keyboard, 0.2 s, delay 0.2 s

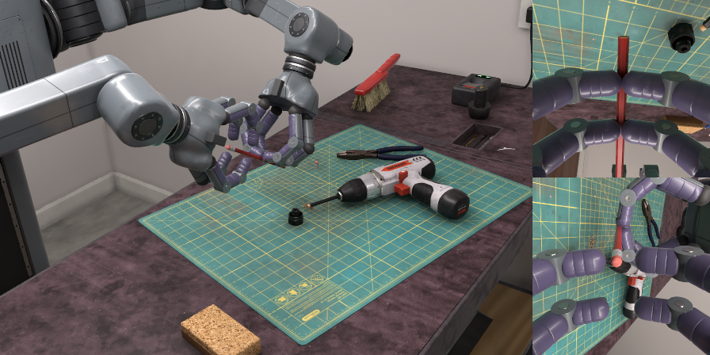R -68 480 996, 51 57 65, 36 -82 45, 21, tips 22 -20 156, 22 20 156, -22 20 156, -22 -20 156. L -31 553 1079, -36 82 -45, 78 0 -62, 0, tips 22 9 155, 22 -10 156, -22 -10 156, -22 10 156. Camera 654, -3 47 88, 100 6 0

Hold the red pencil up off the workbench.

R> f1 x9 thumb 0 4 0 index 0 -4 0 middle 0 -4 0 ring 0 4 0
